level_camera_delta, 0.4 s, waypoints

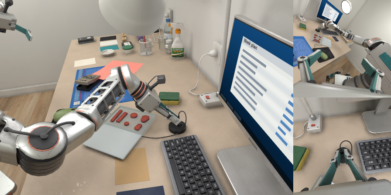R 70 533 667, 66 75 5, 18 -9 -98, 15. L -591 245 926, 57 29 -77, -65 -43 -63, 144. Camera 582, -4 54 84, 100 7 0

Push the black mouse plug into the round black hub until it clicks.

R499506499507499491485 L501500500500500500500
